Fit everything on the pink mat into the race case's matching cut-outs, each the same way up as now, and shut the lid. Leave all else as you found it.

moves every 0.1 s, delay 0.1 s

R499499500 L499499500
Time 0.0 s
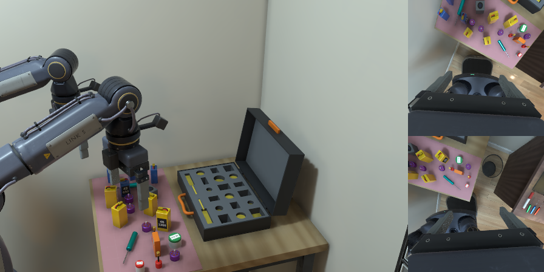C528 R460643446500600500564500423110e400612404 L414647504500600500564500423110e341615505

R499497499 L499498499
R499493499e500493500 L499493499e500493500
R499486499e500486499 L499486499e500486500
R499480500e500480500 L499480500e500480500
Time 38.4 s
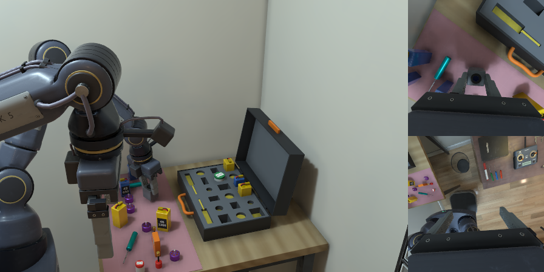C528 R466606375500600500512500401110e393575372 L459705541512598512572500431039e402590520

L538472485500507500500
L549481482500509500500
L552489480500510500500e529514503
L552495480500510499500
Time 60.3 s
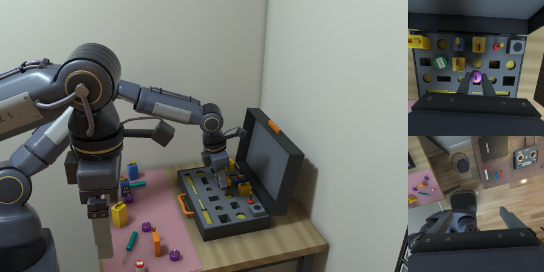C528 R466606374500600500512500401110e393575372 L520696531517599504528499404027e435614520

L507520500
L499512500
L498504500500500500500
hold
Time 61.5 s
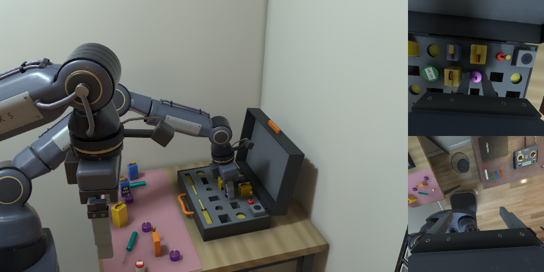C528 R466606374500600500512500401110e393575372 L521704531516599505529500404027e439619520

L499501499
L499500499
hold
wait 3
L493487497501498499500
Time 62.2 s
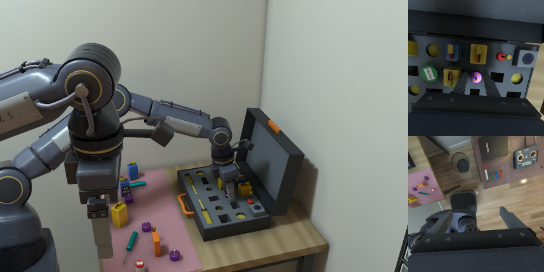C528 R466606374500600500512500401110e393575372 L521705531516599505529500404039e439620520

L485477493501495498500
L470479486502490495500e472463498
L456490479502484494509
L448496476503479493500
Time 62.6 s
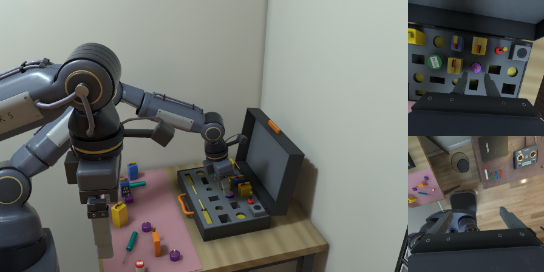C528 R466606374500600500512500401110e393575372 L515699528519598508536500407039e432610519

L446497476504476493500
L447498476506475493500
L446499476506474493500
L445500477507474494500
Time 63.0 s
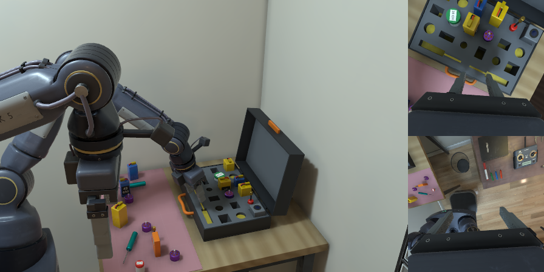C528 R466606374500600500512500401110e393575372 L493697518525595521565500424048e418592509

L444502477507474494500e484482470
L445505478507476495500
L449508480507479497500
L464512485505486498500
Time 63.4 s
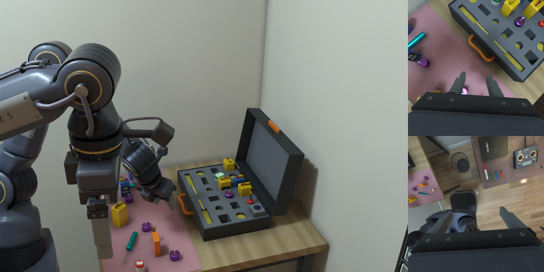C528 R466606374500600500512500401110e393575372 L468699508522589541589499454048e411583494

L477514491503491499500
L489510496501495500500
hold
hold
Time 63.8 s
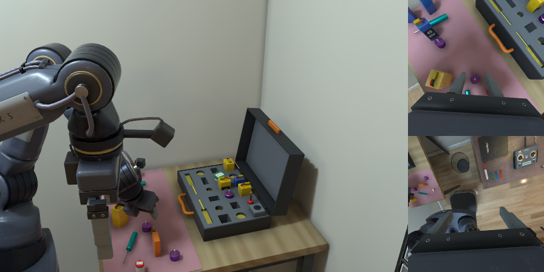C528 R466606374500600500512500401110e393575372 L460703504518587547594500465048e414584489

hold
L499508500
L499517500
L499520501
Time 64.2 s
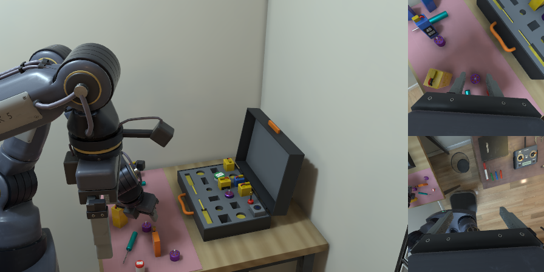C528 R466606374500600500512500401110e393575372 L460706504517587546594500465048e415584489

L499517500501500500471
L499510500
L499505500
hold
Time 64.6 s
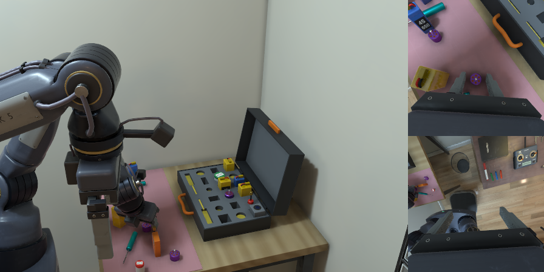C528 R466606374500600500512500401110e393575372 L460712504517586547594500465043e423588484

hold
hold
hold
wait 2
L501484501500501500500
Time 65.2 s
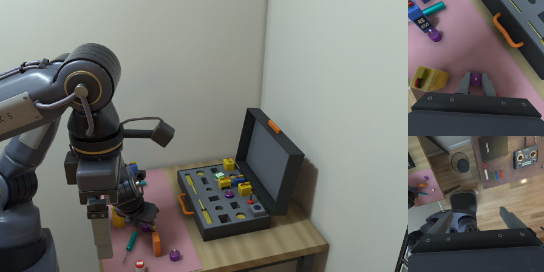C528 R466606374500600500512500401110e393575372 L459712504517586547594500465027e423588484

L503468502500503500500
L510458508500505500500
L519456516500508500500
L528464525500509500500
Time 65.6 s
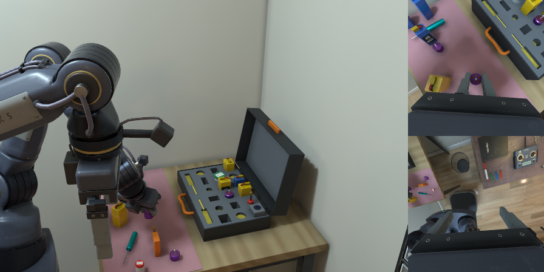C528 R466606374500600500512500401110e393575372 L464697508521587545591500458027e408582493

L535474530500510500500
L541483534500511500500
L542490535500512500500
L543495536501512499500
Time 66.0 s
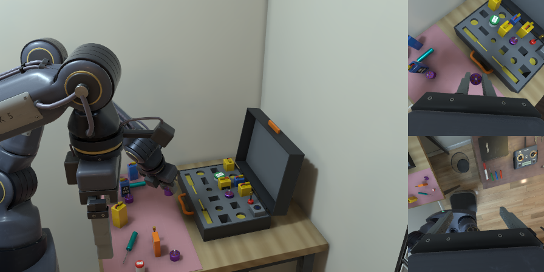C528 R466606374500600500512500401110e393575372 L479689520526587542585500447027e407583499

L542498535501512499500
L543499535500513499500
L543500535500513499500
L543500535500512499500
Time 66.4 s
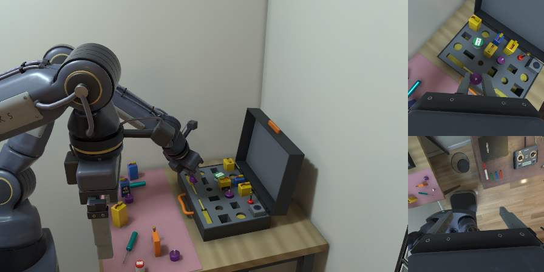C528 R466606374500600500512500401110e393575372 L499688537534587536572500431027e417591508

L542501535500512500500
L542503534500511500500
L542507534500511499500
L539515531501510499500
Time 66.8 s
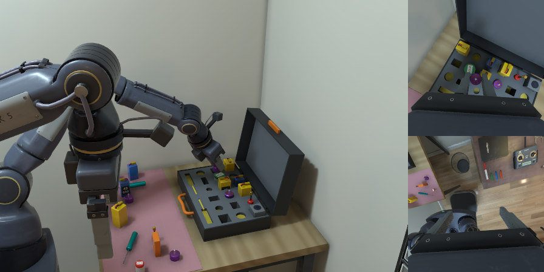C528 R466606374500600500512500401110e393575372 L516689550539587530562500421027e424600516

L533522527501508499500
L521524516500505499500
L509520506500503499500
L502512500
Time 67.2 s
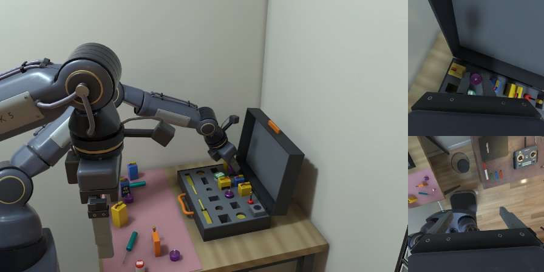C528 R467606375500600500512500401110e393575372 L528698560542587526554499416027e433615524

hold
hold
hold
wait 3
L500499498
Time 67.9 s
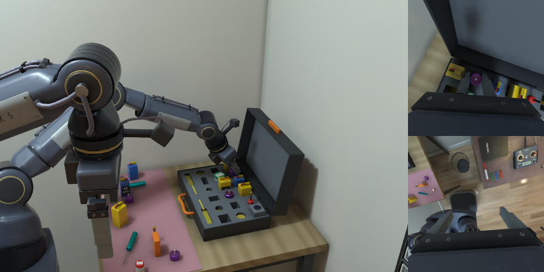C528 R466606375500600500512500401110e393575372 L528701560543586526553500415027e434617525

hold
L499499499
hold
hold
L499500500500500501500
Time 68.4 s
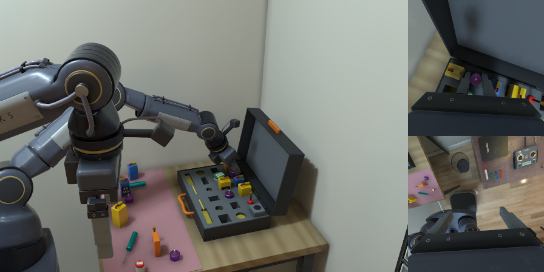C528 R466606374500600500512500401110e393575372 L528701560543587526553500415027e434617525

L498502500
L498504500
L499505500
L499504499
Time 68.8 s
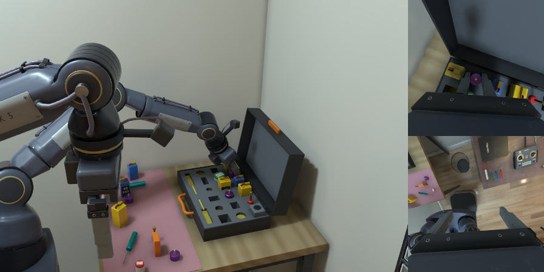C528 R466606374500600500512500401110e393575372 L528702560542587526553500415027e434618525

L499503499500500500510
L499501499500500500509
L499501500
hold
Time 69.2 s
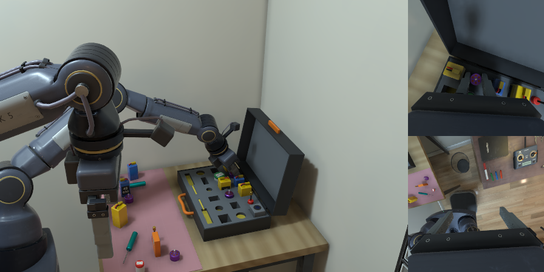C528 R466606374500600500512500401110e393575372 L528704560542587526553500415027e435619525

hold
hold
hold
hold
L497484499500499500500
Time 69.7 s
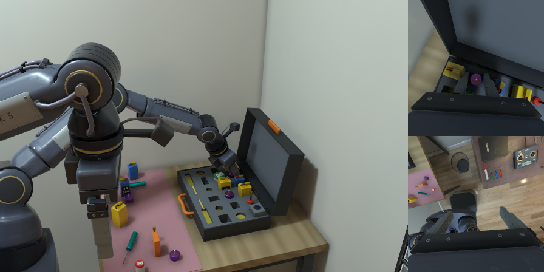C528 R466606374500600500512500401110e393575372 L528704560542587526553500415036e435619525

L492470500500496500500e491485498
L474469503499488501500e483474495
L455480507499480502516
L444489508498475502500
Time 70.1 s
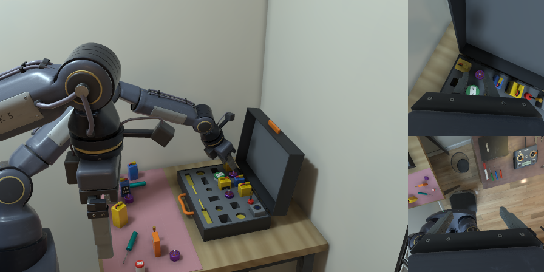C528 R466606374500600500512500401110e393575372 L520694561538588530563500422036e431613524

L441496508498473502500
L442500508497471502500
L443500507497470502500
L443500507496469502500
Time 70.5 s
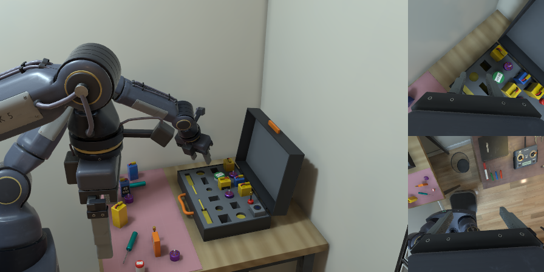C528 R466606374500600500512500401110e393575372 L497693565522589539588499453052e422600518

L444500506496470502500
L445500506497470501500
L443500506497469501500e484490499
L443500505496471501500
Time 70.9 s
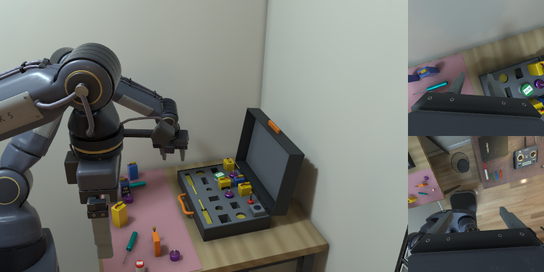C528 R466606374500600500512500401110e393575372 L473693567503592540600499495052e416594515

L441500505496471500500
L443501505497474500500
L447502505498478500500
L459503503498484500500
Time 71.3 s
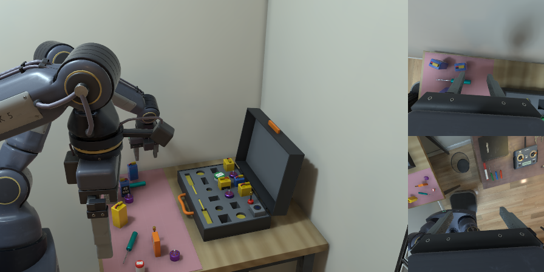C528 R466606374500600500512500401110e393575372 L446694570487594532592500538052e406589515

L474504501499490500500
L486504501500495500500
hold
hold
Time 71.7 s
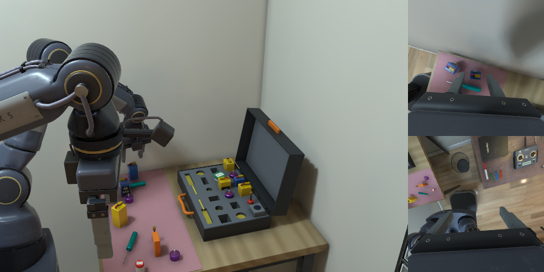C528 R466606375500600500512500401110e393575372 L439695571484594530588500547052e404588515

hold
L500508499500500500500
L500517498500499500500
L500521498
L500517499500500500470
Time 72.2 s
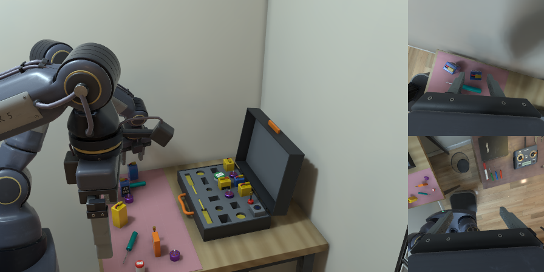C528 R466606375500600500512500401110e393575372 L439700570484594530588500548052e408590516

L499511500
L499505500
L499501500
L499500499
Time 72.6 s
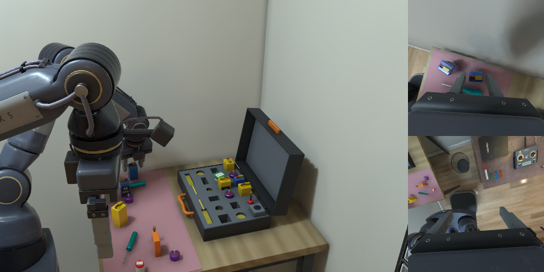C528 R466606375500600500512500401110e393575372 L439705571483594530588500548033e410592517

hold
hold
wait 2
L504484500500506500500
L511470500500513500500
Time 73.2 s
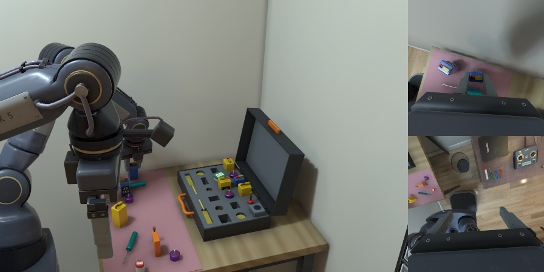C528 R466606375500600500512500401110e393575372 L439705571484594530588500548030e410592517

L525467500500521500500
L537474499500527500500
L544482499500531500500
L543490499500531500500
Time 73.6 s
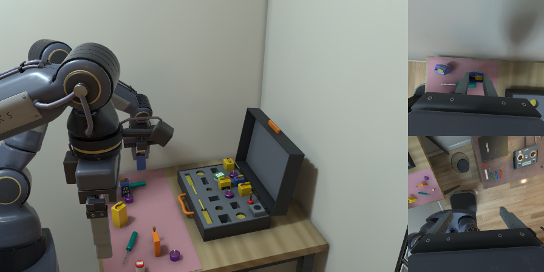C528 R466606374500600500512500401110e393575372 L449693571493594533598500521030e405588515

L542494499500531499500
L540496499500531499500
L539498498500531499500
L540499497500532500500
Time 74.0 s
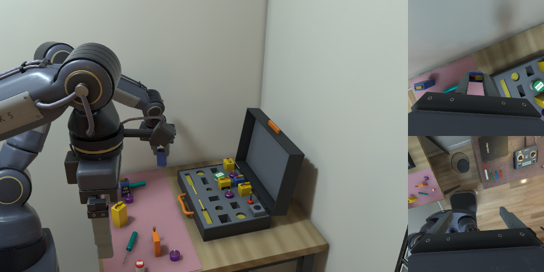C528 R466606375500600500512500401110e393575372 L468690570508594533597500475030e407591518

L539499497500531500500
L540498497500531499500
L542499497500532499500
L542500497501531499500e513523520
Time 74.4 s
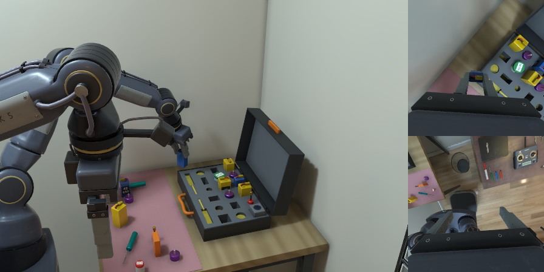C528 R466606375500600500512500401110e393575372 L485690569522594525576500435030e411597524

L546500496501531499500e518529521
L546501496500529500500
L536505497500521500500
L522507498500512499500
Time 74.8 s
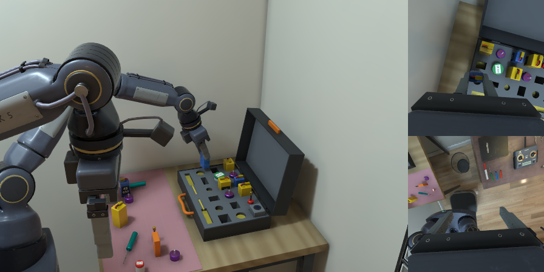C528 R466606375500600500512500401110e393575372 L507691568531594512536500407030e421611533

L509504499501506499500
hold
L500498499
hold
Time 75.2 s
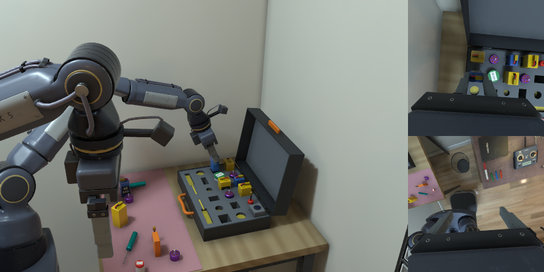C528 R466606375500600500512500401110e393575372 L511693568533594510528500404030e422614533

hold
L499500498
L499502498499499501500
L499504499
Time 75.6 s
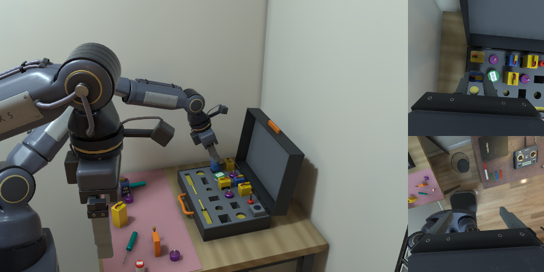C528 R466606375500600500512500401110e393575372 L511693568533594510529500404030e423614533

L499506499500500500500
L499508499
L499510499
L499511499
